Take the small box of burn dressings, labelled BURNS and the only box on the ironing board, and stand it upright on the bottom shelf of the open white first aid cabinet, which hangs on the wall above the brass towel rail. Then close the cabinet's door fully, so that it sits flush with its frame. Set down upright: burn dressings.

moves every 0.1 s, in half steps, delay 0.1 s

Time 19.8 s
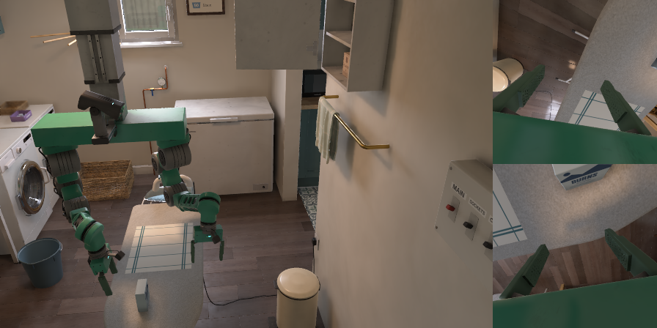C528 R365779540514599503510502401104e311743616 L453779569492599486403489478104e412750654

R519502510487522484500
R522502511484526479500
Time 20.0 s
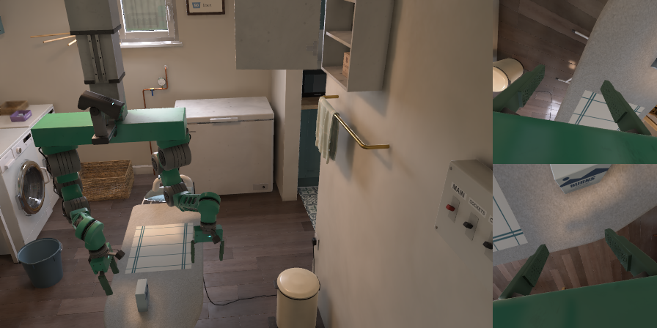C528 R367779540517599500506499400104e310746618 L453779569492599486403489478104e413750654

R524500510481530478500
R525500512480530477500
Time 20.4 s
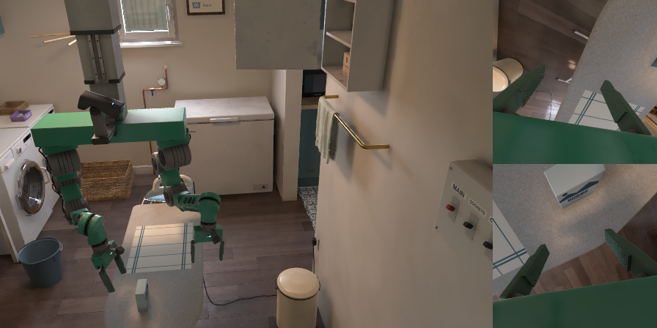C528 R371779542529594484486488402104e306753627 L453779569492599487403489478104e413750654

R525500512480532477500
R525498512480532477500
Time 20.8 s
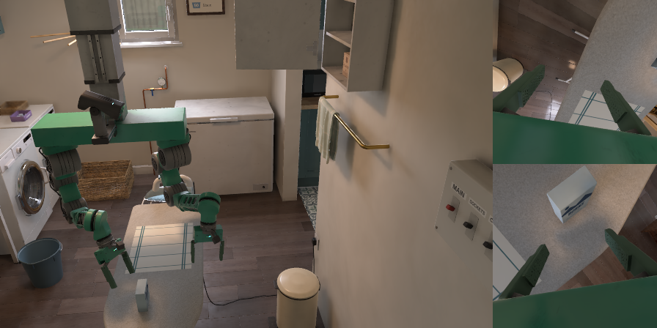C528 R376779544537586465464479409104e299758637 L453779569492599487403489478104e413750654

R521498509480530477500
R520498512480530477500
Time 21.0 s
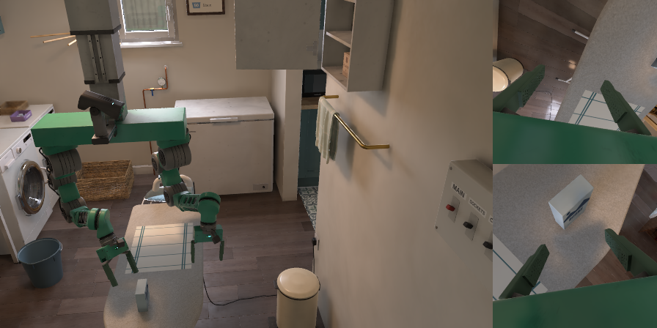C528 R378779545540581456453477415104e295760641 L453779569492599487403489478104e413750654

R520498512479532475500
R517498511480532477500
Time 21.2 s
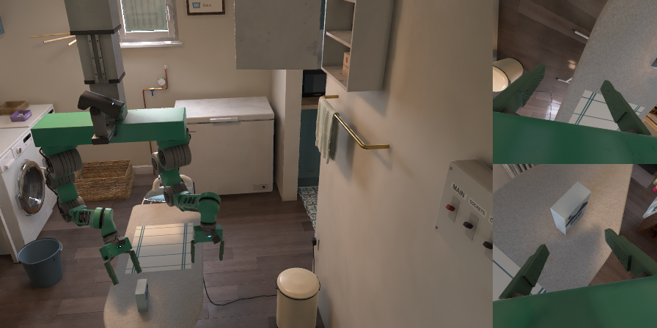C528 R380778546541574447443475421104e292761644 L453779570492599487403489478104e413750654

R517496511480532477500
R517496511480530477500
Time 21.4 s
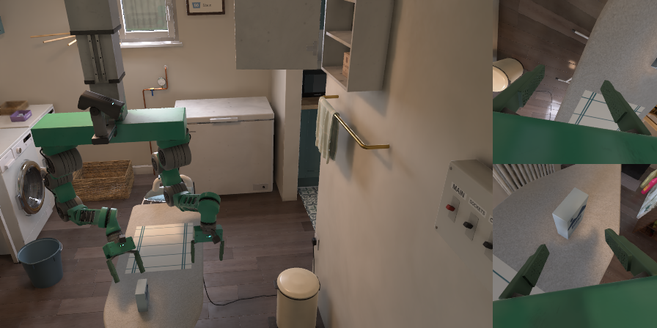C528 R381778547540567438433475430104e288762646 L453779569492599487403489478104e413750654

R518498513480530477500
R517498514480530477500
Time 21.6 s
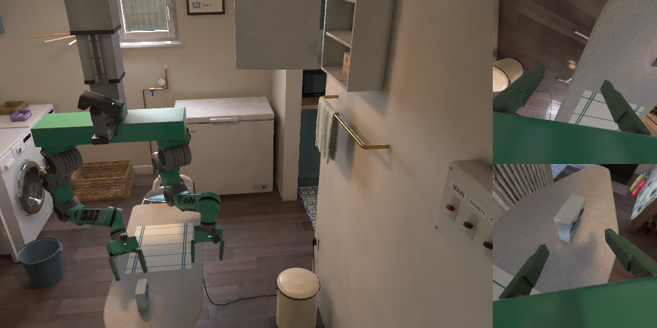C528 R383778548538560430425476439104e285762647 L453779569492599487403489478104e413750654

R516496512479532475500
R516496512480532477500
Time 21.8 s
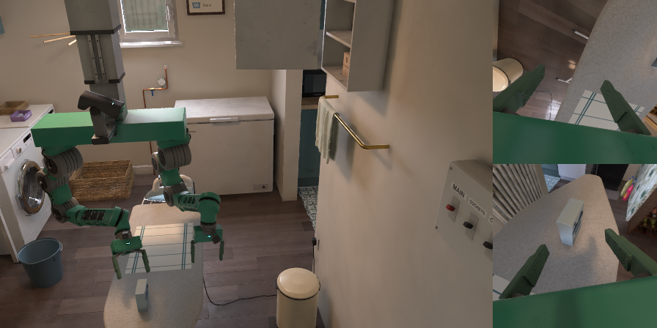C528 R385778550535552422417478448104e283763646 L453779569492599487403489478104e412750654

R514496513480532477500
R515494515480530477500
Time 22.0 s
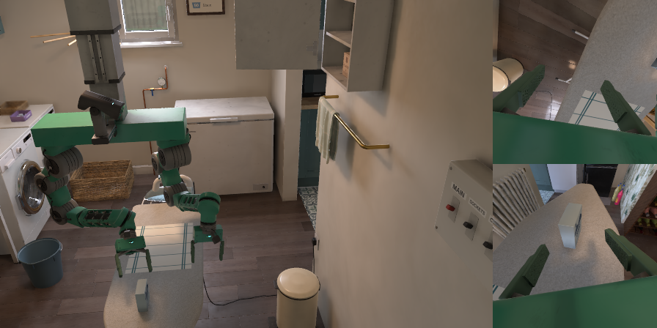C528 R386777551530545416411482458104e282764644 L453779569492599487403489478104e412750654

R513496516480530477500
R512496514481530478500
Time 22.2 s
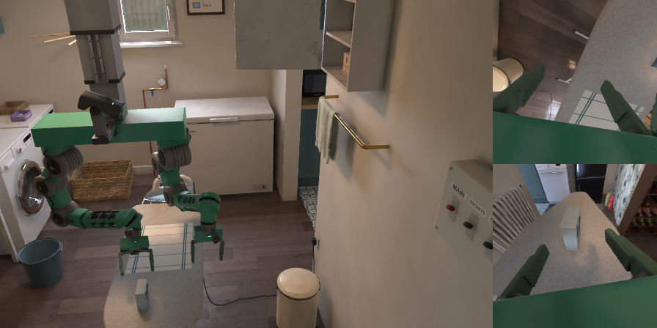C528 R387777552525537410406487469104e284766642 L453779569492599487403489478104e412750654

R511498512482528480500
R508496511486522483500
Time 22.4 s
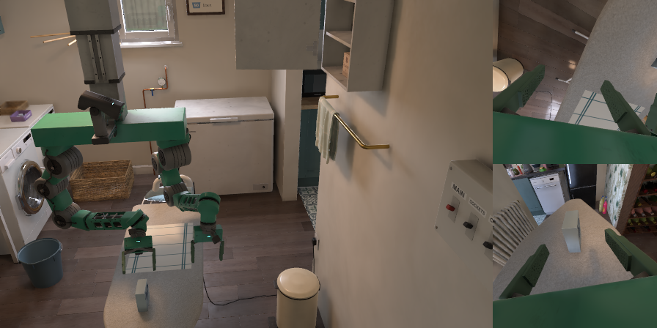C528 R389776554518529406403492479104e287767639 L453779569492599487403489478104e412750654

R505498509492514489500
R503498505494508494500
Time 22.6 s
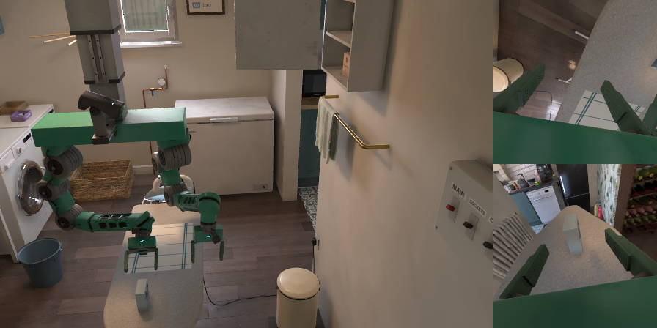C528 R390776555512523404401497487104e290768638 L453779569492599487403489478104e412750654

hold
hold
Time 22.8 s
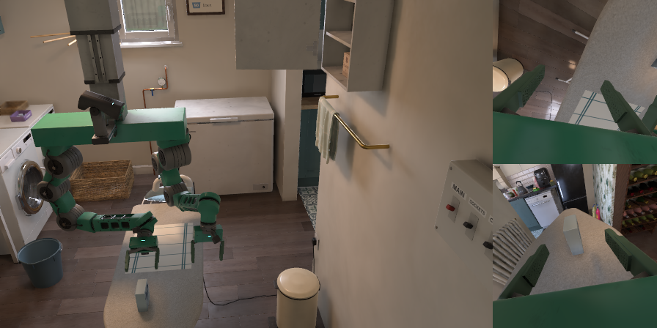C528 R390776555510521403400500490104e292769637 L453779569492599487403489478104e412750654

hold
R499502498500500500495
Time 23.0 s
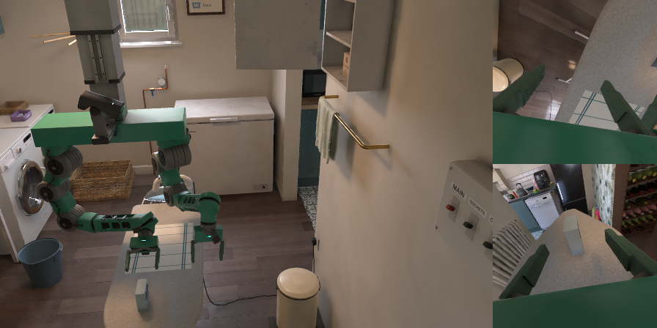C528 R390776555509521403400500491104e292769637 L453779569492599486403489478104e412750654

R503512485
R510524467500500500485
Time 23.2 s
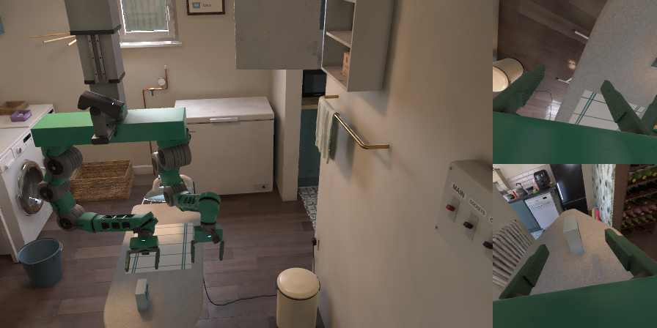C528 R390776555509521403400500491104e292769637 L453779569492599487403489478104e412750654

R517538447
R521544434500498500480
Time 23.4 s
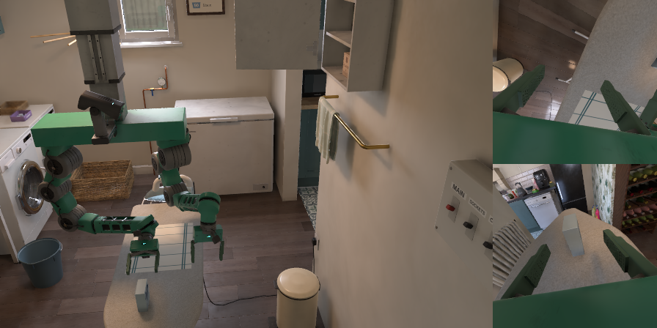C528 R391779552509521403400500491094e293769637 L453779570492599486403489478104e412750654

R518540429
R514530429502498499486
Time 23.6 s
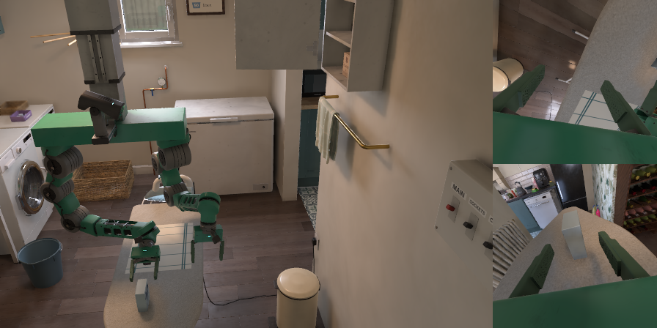C528 R393783545509521403400500490078e297770637 L453779569492599486403489478104e412750654

R510518435
R508512439500500500489
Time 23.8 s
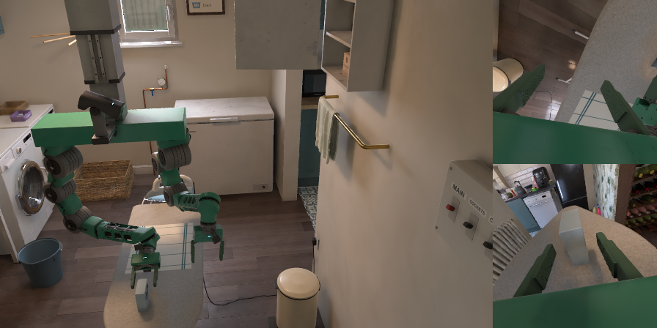C528 R394786538510521403400500490070e300770636 L453779569492599486403489478104e412750654

R506508449
R506504460
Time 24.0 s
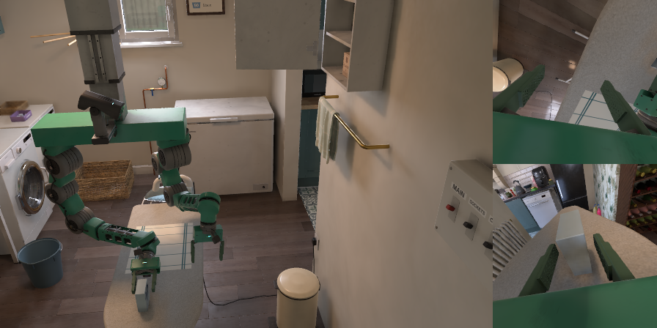C528 R395787532509521403400500490062e303770634 L453779569492599486403489478104e412750654

R504502477
hold
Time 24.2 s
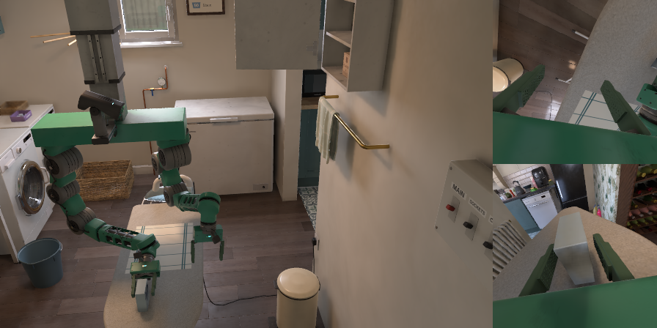C528 R396787529510521403400500490063e305770633 L453779569492599486403489478104e412750654

hold
R498500501500500500464
hold
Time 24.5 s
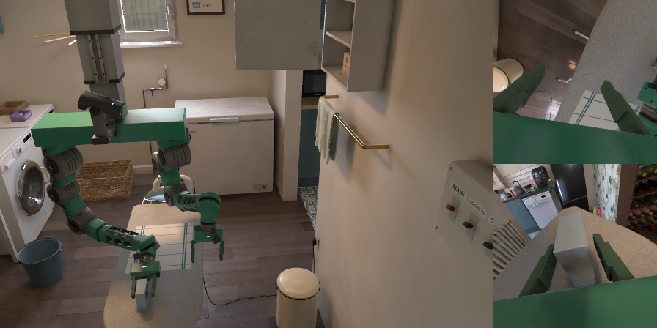C528 R396787528510521403400500490063e305770633 L453779569492599487403489478104e412750654

hold
hold
hold
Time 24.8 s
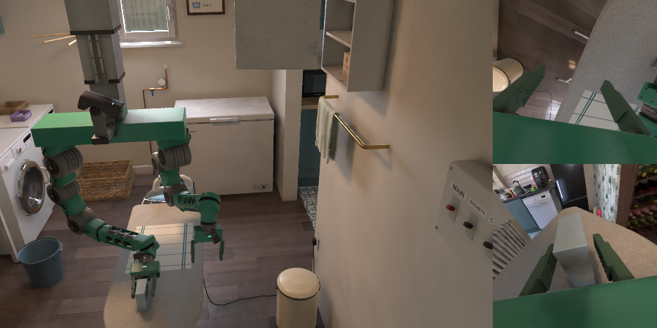C528 R395787528510521403400500490062e305770633 L453779569492599486403489478104e412750654

hold
hold
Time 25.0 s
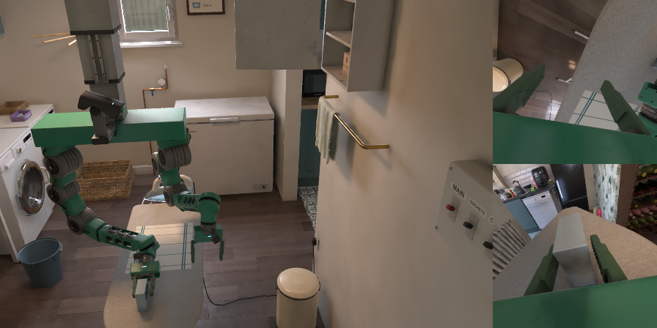C528 R395787528510521403400500490049e305770633 L453779569492599487403489478104e412750654

hold
hold
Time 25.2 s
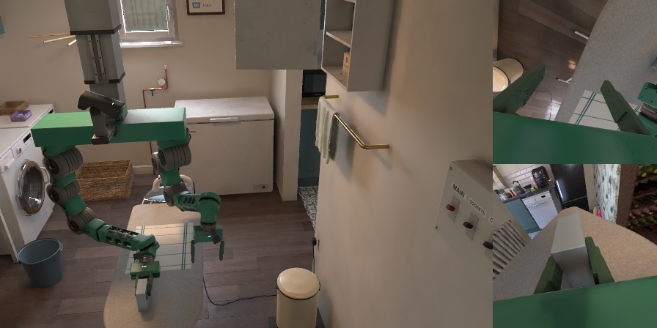C528 R395787528510521403400500490035e305770633 L453779569492599486403489478104e412750654

hold
R500500500500500500492
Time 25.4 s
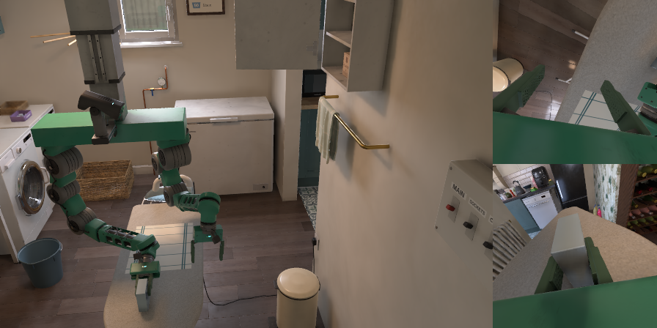C528 R395787528510521403400500490034e305770633 L453779569492599486403489478104e412750654

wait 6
R500482500
R500458500
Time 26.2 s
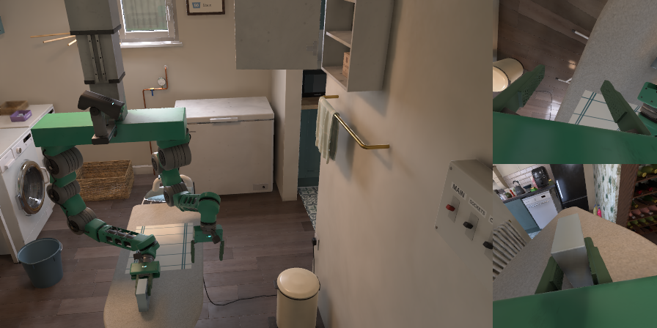C528 R395787528510521403400500490033e305770633 L453779569492599486403489478104e412750654

R500426500
R499406498
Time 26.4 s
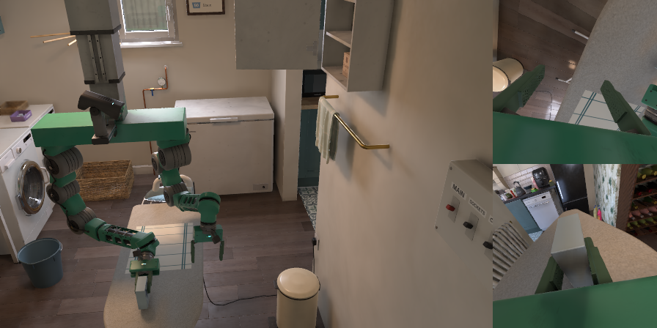C528 R395782528510521403400500490033e305770633 L453779569492599487403489478104e412750654

R498390492
R494382485
